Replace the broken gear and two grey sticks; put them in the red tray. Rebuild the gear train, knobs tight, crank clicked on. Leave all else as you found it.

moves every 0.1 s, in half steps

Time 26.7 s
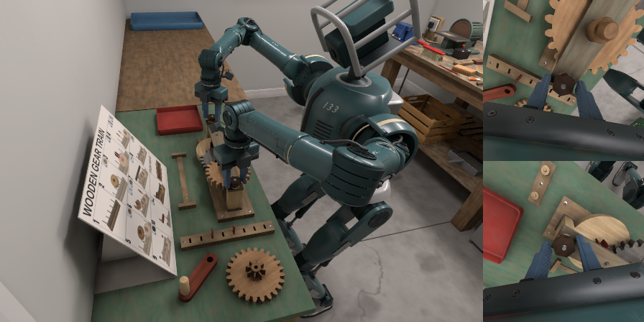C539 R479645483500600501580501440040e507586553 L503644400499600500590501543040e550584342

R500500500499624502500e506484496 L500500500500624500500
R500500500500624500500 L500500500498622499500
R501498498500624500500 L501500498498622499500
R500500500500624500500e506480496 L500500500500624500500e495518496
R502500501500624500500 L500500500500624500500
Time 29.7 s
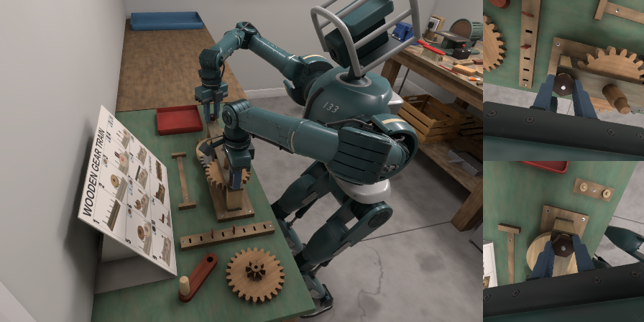C539 R479645483500600500566501575029e506591554 L503644400499600499463501593029e552574346

R499498502501384498500e496508499 L502498501500384500500e507472517
R500498500501384498500 L502498501500382500500
R500498500500384500500 L502498501500384500500
R499498502500382500500e496506499 L502498501500384500500e509468522
R499498502502382501500 L501498503499384502500
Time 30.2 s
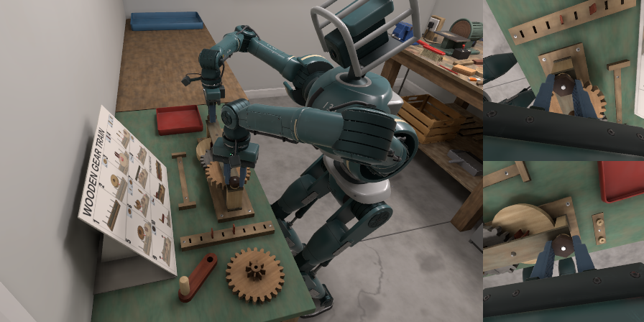C539 R479645483500600499468501595029e505594554 L503644400501600499401501513029e554567351

R499498502500388500500 L501498503499388502500
R499498502500410500500 L501498503501410503500
R499500502502436501500 L501498503501436503500
R499500502502466501500 L499498502500466500500
L499498502500488500500
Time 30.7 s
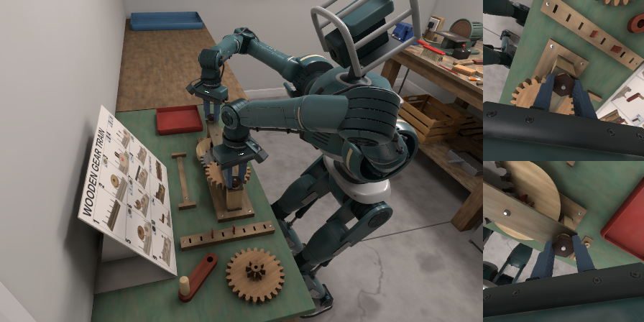C539 R479645483500600500414500551029e504596554 L503644400501600499416501446029e555562356

hold
hold
R499500502500500500511 L499498502500500500511
Re503490499
R500500500
